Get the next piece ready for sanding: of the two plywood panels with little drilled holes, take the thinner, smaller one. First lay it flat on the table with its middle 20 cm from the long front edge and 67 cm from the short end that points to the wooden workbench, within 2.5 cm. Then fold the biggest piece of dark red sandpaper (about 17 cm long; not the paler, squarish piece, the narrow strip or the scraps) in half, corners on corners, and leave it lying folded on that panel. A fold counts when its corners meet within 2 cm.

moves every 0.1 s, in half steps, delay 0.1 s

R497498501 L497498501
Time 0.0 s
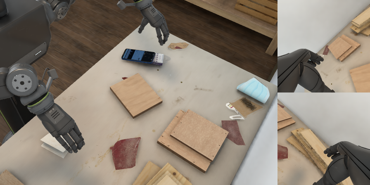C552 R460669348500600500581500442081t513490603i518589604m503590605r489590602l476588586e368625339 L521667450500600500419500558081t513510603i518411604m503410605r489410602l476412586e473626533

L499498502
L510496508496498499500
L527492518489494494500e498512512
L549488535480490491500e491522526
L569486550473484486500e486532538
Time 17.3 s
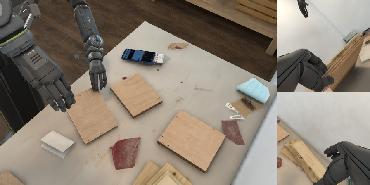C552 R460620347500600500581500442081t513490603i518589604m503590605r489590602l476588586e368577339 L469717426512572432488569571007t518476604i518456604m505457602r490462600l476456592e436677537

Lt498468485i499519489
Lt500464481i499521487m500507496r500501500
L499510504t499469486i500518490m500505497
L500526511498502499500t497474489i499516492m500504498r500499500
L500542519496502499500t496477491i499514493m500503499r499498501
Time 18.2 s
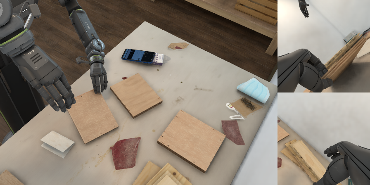C552 R460620347500600500581500442081t513490603i518589604m503590605r489590602l476588586e368576339 L469725429512570429489572569010t512477604i515455604m504455604r490460601l476456592e427681533

L500546511
L499538508t499484496m500503499
L498524506t499481495
Lr500500499
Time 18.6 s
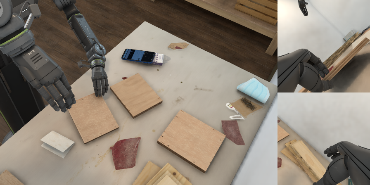C552 R460620347500600500581500442081t513490603i518589604m503590605r489590602l476588586e368576339 L469732431512569429489572568014t512481605i517455604m504454604r490458602l476456592e424684529

hold
Lr500501499
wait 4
L500502500
hold
hold
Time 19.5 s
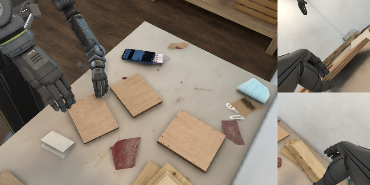C552 R460620347500600500581500442081t513490603i518589604m503590605r489590602l476588586e368576339 L469734431512569429488572569015t512482605i517455604m504453604r490459601l476456592e424684529

hold
L499502502t499485496i500506497m500503499
L499504502t500495499i500502499m500501500
L499506502t500501500i500499500m500499500r500499500l500499500
L500506500502502501500t500501500i500499500m500499500r500498500l500498500
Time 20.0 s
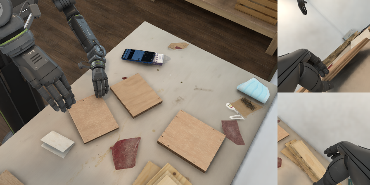C552 R460620347500600500581500442081t513490603i518589604m503590605r489590602l476588586e368576339 L470735432512570429489572569017t512482605i517454604m504453604r490459601l476456592e424684528

L498506499t500501500i500498500m500498500r500497500l500497500
L500504500t500502500i500497500m500497500r500497500l500497500
Lt500504499i500492500m500492500r500493500l499493500
L499502504t500502500i500491501m500492501r500489501l500489500
